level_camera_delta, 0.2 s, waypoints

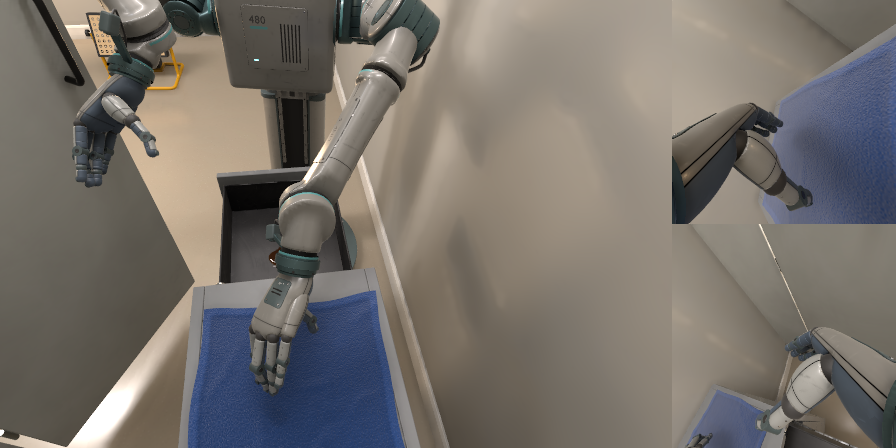R -314 390 416, 38 50 -77, -91 32 -24, 93, tips 15 -10 122, 21 103 119, 4 105 123, -13 105 119, -28 101 98. L -48 572 199, 27 90 -35, 61 12 78, 93, tips 15 10 122, 21 -103 119, 4 -105 123, -13 -106 119, -28 -102 98. Camera 1419, 4 78 62, 100 -5 0

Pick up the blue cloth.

R500500500500500500500 L507487480495502490500
